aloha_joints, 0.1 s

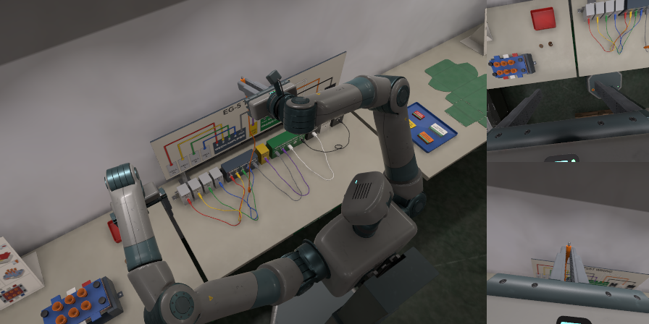R joints 153 -3 -80 76 81 -98 78, 500 140 853, 94 0 -34, 0 -100 0, 10. L joints 0 125 17 91 127 -103 11, 428 551 542, 0 0 -100, 0 -100 0, 128. Torso joints 786. Base. Camera -134 508 1513, 50 -28 -82, -53 -85 -4
[-0.003, 2.189, 0.300, 1.585, 2.212, -1.801, 0.190, 1.00, 2.671, -0.056, -1.400, 1.326, 1.407, -1.714, 1.364, 0.08, 0.786, 0.000, 0.000, 0.000]

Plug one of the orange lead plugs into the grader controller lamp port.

[-0.003, 2.189, 0.299, 1.586, 2.212, -1.802, 0.190, 1.00, 2.672, -0.056, -1.400, 1.327, 1.407, -1.715, 1.364, 0.00, 0.786, 0.000, 0.000, 0.000]
